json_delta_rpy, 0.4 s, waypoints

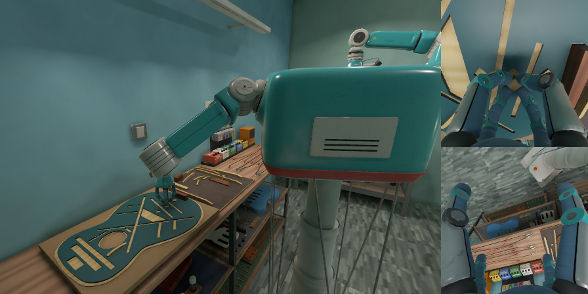R 371 -196 535, 0 0 -100, 0 100 0, 126, tips 0 -73 123, 72 0 123, 0 72 123, -72 0 123. L 116 623 69, 0 0 -100, 94 33 0, 12, tips 0 13 123, 13 0 123, 0 -13 123, -13 0 123. Base. Camera -662 253 556, 95 14 -28, 14 -99 -2

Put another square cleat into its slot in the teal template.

{"right": {"position": {"x": 0.0, "y": -0.2, "z": 0.0}}, "left": {"position": {"x": -2.6, "y": 0.8, "z": -2.3}, "rotation": {"roll": 0.1, "pitch": 0.0, "yaw": 0.5}, "grip": 0.00, "thumb": {"thumb_x": 0.0, "thumb_y": -2.2, "thumb_z": -1.1}, "index": {"index_x": -3.9, "index_y": 0.0, "index_z": -1.9}, "middle": {"middle_x": 0.0, "middle_y": 3.6, "middle_z": -1.6}, "ring": {"ring_x": 3.5, "ring_y": 0.0, "ring_z": -1.6}}, "base": {"forward": 0.2, "left": 0.0, "turn_left": 0.0}}
